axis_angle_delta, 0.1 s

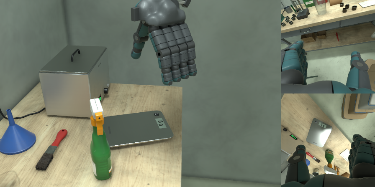R 394 -572 276, 0 0 -100, 0 100 0, 156, tips 0 -96 181, 43 93 184, 14 93 184, -14 93 184, -43 93 184. L 576 309 114, 59 -52 -61, -74 -65 -17, 156, tips 0 97 180, 43 -93 183, 14 -93 183, -14 -93 183, -43 -93 183. Camera 871 -14 573, -53 -70 -48, -80 61 -1

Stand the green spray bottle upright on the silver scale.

right position: 0.5 -0.1 0.0; rotation: 0.26 -0.47 0.85 1.8; gripper: 14.4; thumb: 0.0 1.1 0.0; index: 0.0 -1.1 0.0; middle: 0.0 -1.1 0.0; ring: 0.0 -1.1 0.0; little: 0.0 -1.1 0.0
left position: 0.0 0.0 0.0; rotation: -0.79 -0.51 0.33 0.1
